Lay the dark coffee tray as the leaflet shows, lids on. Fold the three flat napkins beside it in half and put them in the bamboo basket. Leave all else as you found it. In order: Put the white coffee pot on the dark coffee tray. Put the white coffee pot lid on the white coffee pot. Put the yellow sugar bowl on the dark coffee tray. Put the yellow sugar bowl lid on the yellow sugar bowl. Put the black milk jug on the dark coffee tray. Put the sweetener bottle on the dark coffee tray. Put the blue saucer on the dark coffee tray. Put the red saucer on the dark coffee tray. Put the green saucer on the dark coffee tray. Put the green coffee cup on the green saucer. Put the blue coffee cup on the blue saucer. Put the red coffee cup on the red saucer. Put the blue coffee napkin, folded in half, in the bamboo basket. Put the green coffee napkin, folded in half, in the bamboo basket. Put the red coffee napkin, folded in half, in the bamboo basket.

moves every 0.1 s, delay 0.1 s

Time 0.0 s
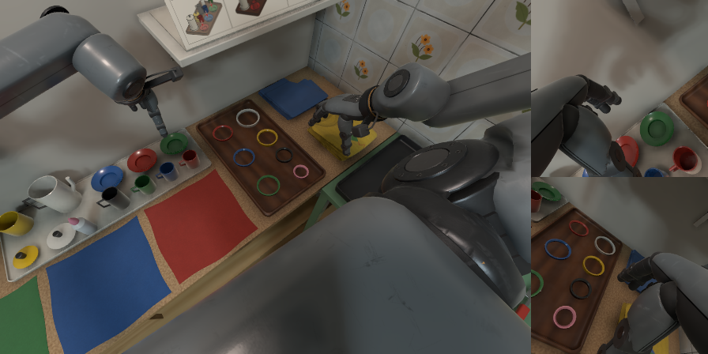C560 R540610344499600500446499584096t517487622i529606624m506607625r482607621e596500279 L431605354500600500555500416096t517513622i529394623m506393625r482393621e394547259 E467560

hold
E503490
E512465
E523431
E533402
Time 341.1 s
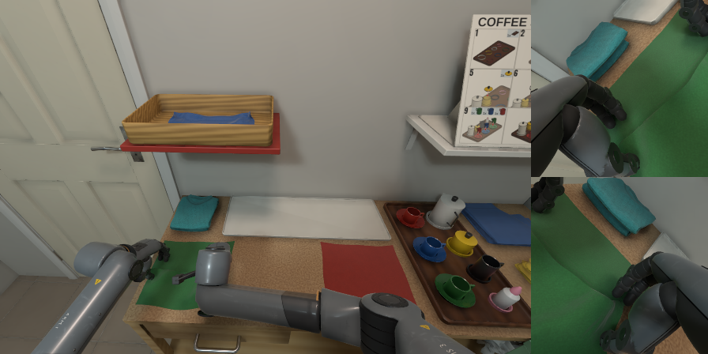C538 R464663346501600502483498599044t516516623i526577625m506576624r487540566e550605285 L415665348498600501476500403045t517484623i526423624m506423624r487460567e404616236 E506538

R500506500 L500506500t500499500
Ri500501499
Li500499501
Ri500501500
Rm500504501
Rt501500500 L499506499
Ri500499500 Li500498500
Li500498500
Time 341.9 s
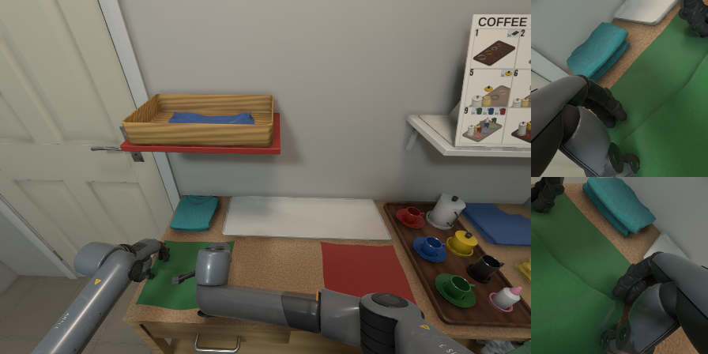C538 R464663346502600502483498599045t516516623i526578625m506577624r487540566e550605285 L415665348498600501476501403045t517484623i526423625m506422624r487460567e404616236 E506538

R500505501m500504502 L500506500499500500500i500498500
R500505501499500500500 Li500498500
hold
Rm500505502 Lt499499501
hold
Rt501500501
Rm500506502 L499507500500500500500t500499500
Li500501500
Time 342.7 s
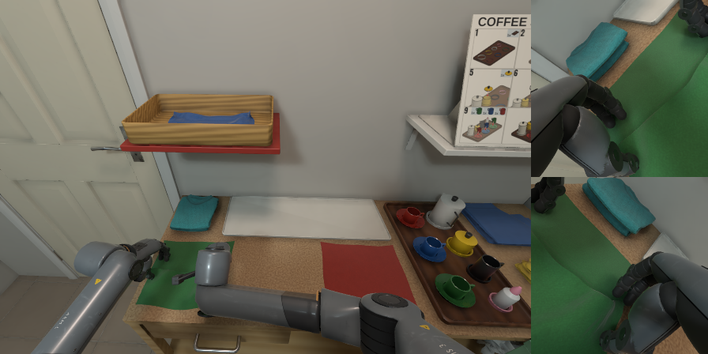C538 R463663346502600503483498599045t517516624i526577624m506576624r487540566e550605285 L416665348498600501476500403046t516484624i526422625m506422624r487460567e404616236 E506538

hold
Rt500505500i500496500m500498501 Lt501495500i500504500m500504500
Rt500506499m500496500 L499506499i500505500m500505500
Ri500495500m500495500
Rt500506499i500496500m500495500 L499506500t501494500i499505500m500505500
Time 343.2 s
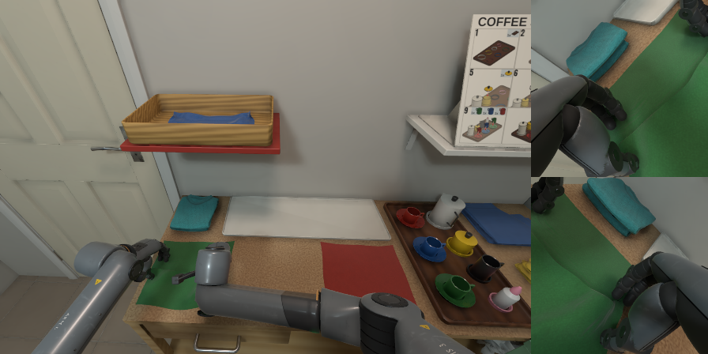C538 R464663346502600502483498599039t517519624i526574624m506575624r487540566e550605285 L416665348498600501476500403042t516484624i526424625m506426624r487460567e404616236 E506538

Ri500496500m500495500 Li499505500m500505501
Rt500504500i500496500 Lt500499500i499506500
Rt500504500i500496500m500501500 Li499506500m500505500
Ri500495500 Li499507499m500506499
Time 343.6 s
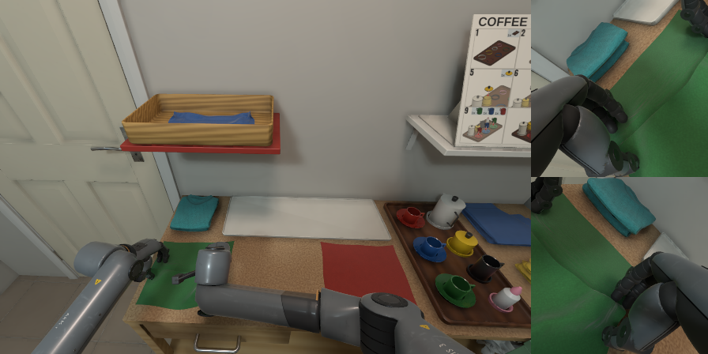C538 R463663346501600502483498599033t516522624i526570625m506571624r487540566e550605285 L416664348498600501476501403038t516484624i526428625m506432625r487460567e404616236 E506538

Rt501505500 L499506499499500500500i499507499m500506499
Rt501505500i500499500 Li499507500m500505500
Rt500505500 Li500505500m500505500
Rt500505500 Li499506499m500505500
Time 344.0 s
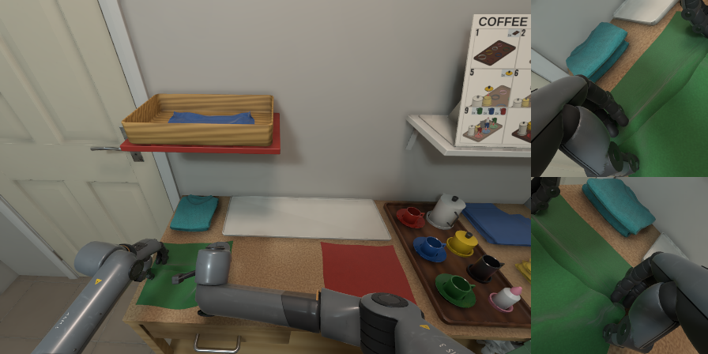C538 R463663346501600502483498599030t516525624i526570625m506573624r487540566e550605285 L416665348498600501476500403032t516484624i525433625m506438625r487460567e404616236 E506538

Rt500506500 Li499507499m500505500
Li500502499m500505500
Rt501504499i500497499 Lm500505500
Rt502515496i499491498m500494499r500500499 Lm500505500
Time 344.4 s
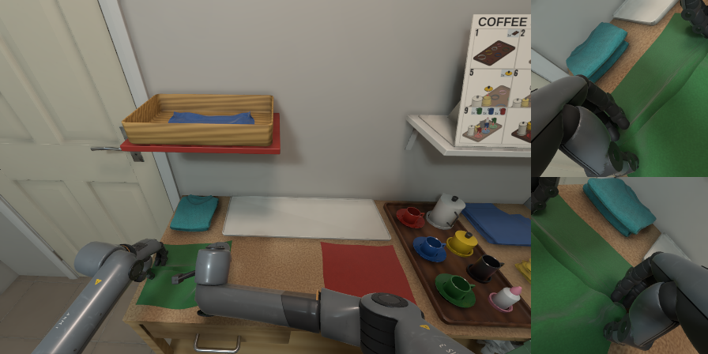C538 R463663346501600502483498599029t516526624i526571625m506573624r487540566e550605285 L416665348498600501476500403026t516483624i525437624m506444625r487460567e404616236 E506538

R501505501t503525492i499486497m500489497r500500497 Lm500505500
Rt504530489i499486496m500486496 L499506500i500499501m500506500
Ri499489497r500500497 Lm500506500
Rt502512495i499491497m500493498r500500497 Lt501486498i500503499m500503498r500500499
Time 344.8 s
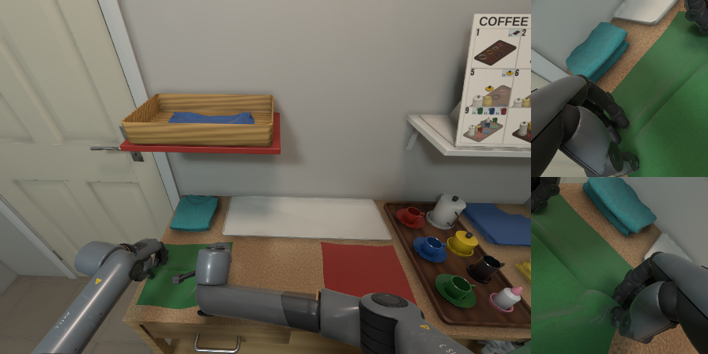C538 R464664346501600502483499599000t518546618i525560623m506563622r487540564e550605285 L416665348498600501476500403025t516484624i525436625m506449625r487460567e404616236 E506538

Lt502474495i499508498m500508495r500500497
Rt502512495i499489497m500494499r500500497 Lt503464490i499514495m500512492
Rt502513494m500493498r500500497 Lt503469490r500500497
Ri499488496 Lt502480493i499510497m500510495r500500497
